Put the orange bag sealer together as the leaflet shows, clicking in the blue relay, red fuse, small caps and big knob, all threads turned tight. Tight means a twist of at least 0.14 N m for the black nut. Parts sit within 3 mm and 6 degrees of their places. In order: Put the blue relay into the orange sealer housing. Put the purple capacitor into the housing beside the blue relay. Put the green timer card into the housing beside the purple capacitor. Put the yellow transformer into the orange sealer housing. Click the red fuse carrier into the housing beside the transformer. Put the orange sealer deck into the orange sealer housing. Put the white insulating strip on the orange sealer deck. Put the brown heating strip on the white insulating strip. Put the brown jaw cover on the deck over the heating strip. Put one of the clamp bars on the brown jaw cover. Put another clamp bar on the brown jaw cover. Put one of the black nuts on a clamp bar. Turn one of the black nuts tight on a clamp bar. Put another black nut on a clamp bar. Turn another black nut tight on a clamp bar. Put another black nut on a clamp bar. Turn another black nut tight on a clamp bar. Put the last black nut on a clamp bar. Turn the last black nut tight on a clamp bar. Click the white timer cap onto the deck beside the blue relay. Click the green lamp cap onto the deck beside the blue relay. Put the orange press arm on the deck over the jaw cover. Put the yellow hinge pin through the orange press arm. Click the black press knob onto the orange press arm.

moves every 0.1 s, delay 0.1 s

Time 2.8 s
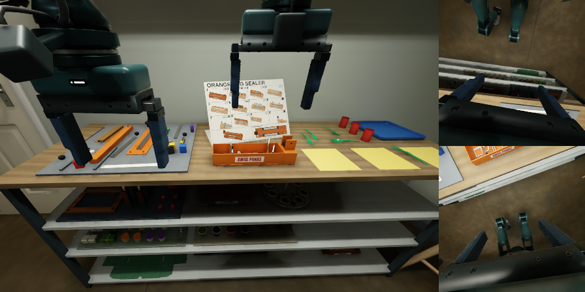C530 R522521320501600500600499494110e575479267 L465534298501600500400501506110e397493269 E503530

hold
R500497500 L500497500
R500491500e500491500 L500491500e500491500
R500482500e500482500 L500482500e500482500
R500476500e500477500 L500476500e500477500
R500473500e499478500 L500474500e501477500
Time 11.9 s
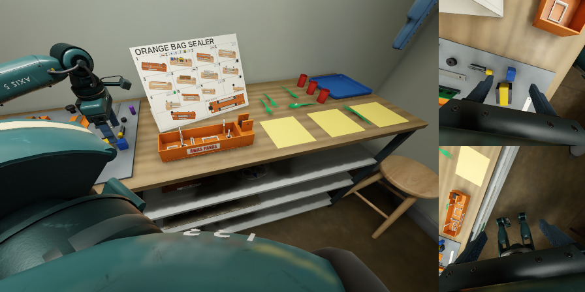C546 R568514298501600500583499444110e587473226 L417587349500600500533500405071e381534282 E534546

hold
hold
hold
L500512502501498500500
L500523504501497500500e500504502
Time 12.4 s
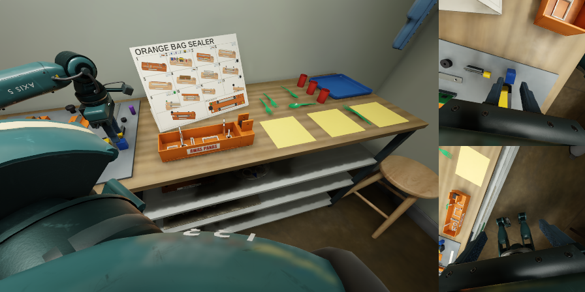C546 R568514298501600500583499444110e587473226 L417590348500600500533500405035e381534282 E534546

L500524503
L500517501500499500500
L500509499
hold
hold
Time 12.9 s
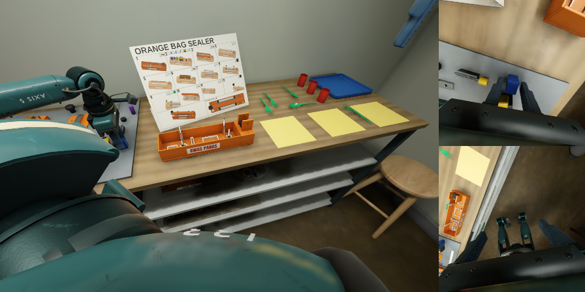C546 R568514298501600500583499444110e587473226 L417599349500600501536501407035e381534283 E534546

L500500500500500500464
hold
hold
hold
hold
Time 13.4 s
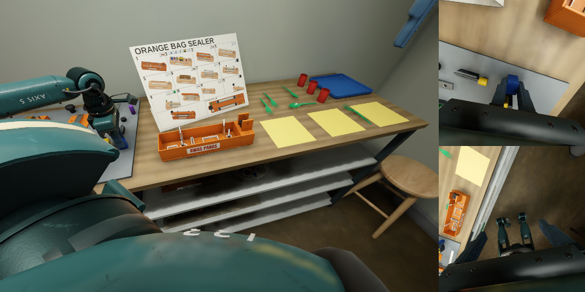C546 R568514298501600500583499444110e587473226 L417599349500600501536501407021e381534283 E534546

hold
L500484500
L502467500
L510456499500501500500
L521456498500502500500
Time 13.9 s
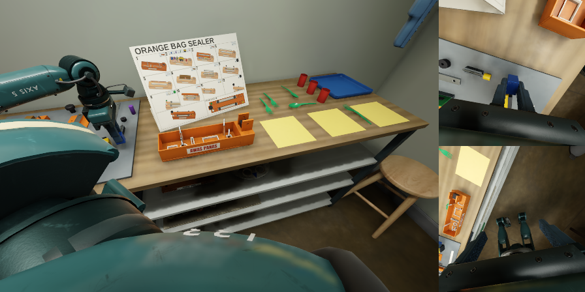C546 R569514298501600500583499444110e587473226 L418590349500600501536501407020e381534283 E534546

L535464498500503500500e506504521
L546475497500503500500
L552485496499503500500
L554491495499503500500
L554497495500503500500
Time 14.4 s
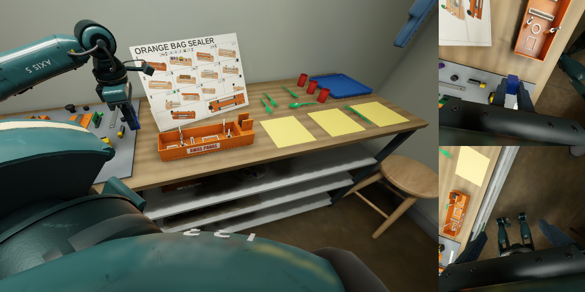C546 R568514298501600500583499444110e587473226 L436576348500600501531501405020e385535294 E534546

L551501495500503500500
L540506497500503499500
L527509498
L513507499
hold
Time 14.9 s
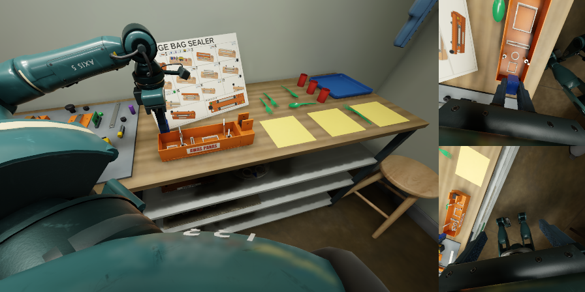C546 R568514298501600500583499444110e587473226 L460578346500600500527500404020e394535310 E534546

hold
hold
hold
L500512501500501500500
L500525502
L500533501
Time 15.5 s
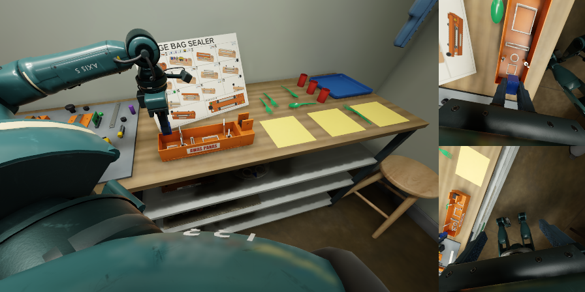C546 R568514298501600500583499444110e587473226 L461581346500600500526500403020e394535311 E534546

L500534500
L500530499
L500522500500501499500
L500512500
L500504500
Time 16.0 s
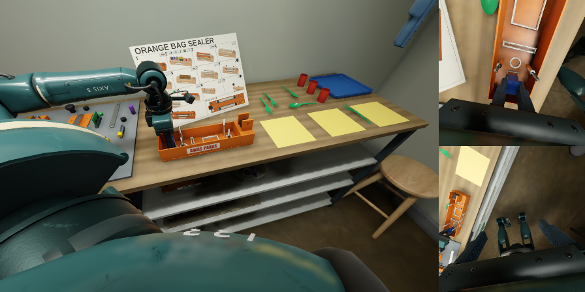C546 R569514298501600500583499444110e587473226 L461595346500600500525500403020e394536310 E534546

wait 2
L500500500
L500502500
L500504501
L500506501
L500506500500499500500
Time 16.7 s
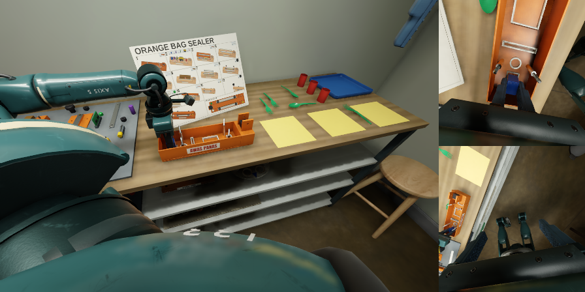C546 R569514298501600500583499444110e587473226 L460597346501600500525500403020e394536310 E534546

L500506500
L500508500
L500510500
L500511500
L500512500
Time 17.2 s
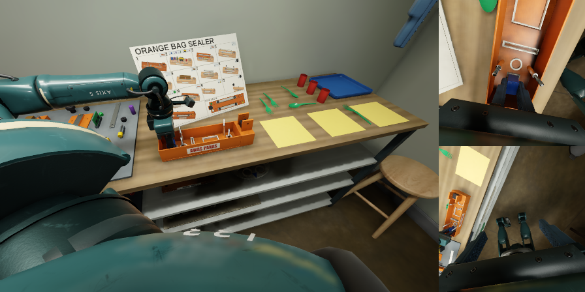C546 R568514298501600500583499444110e587473226 L461599347501600501526500403020e394537311 E534546

L500512500
L500515500499500500500
L500501500
hold
hold
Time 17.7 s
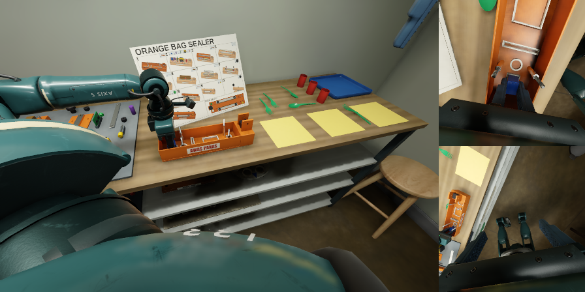C546 R569514298501600500583499444110e587473226 L461599347500600500526500403020e394537311 E534546

hold
hold
hold
L500499500
L500497500
hold
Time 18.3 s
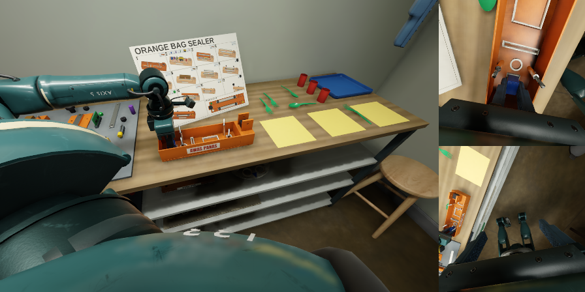C546 R568514298501600500583499444110e587473226 L461599346500600500526500403020e394537311 E534546

hold
hold
L500499500
hold
hold
hold
L500500500
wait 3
L500500500500500500510
L500500500500500500508
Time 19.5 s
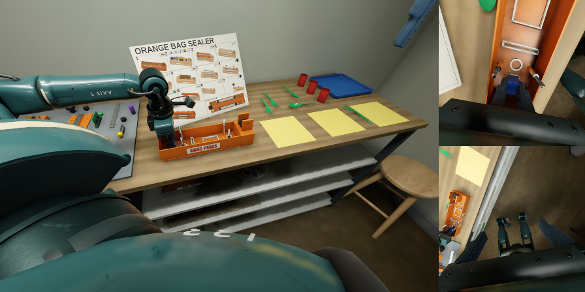C546 R568514298501600500583499444110e587473226 L461599346500600500526500403020e394537311 E534546

hold
hold
hold
hold
L500483500
L500464500
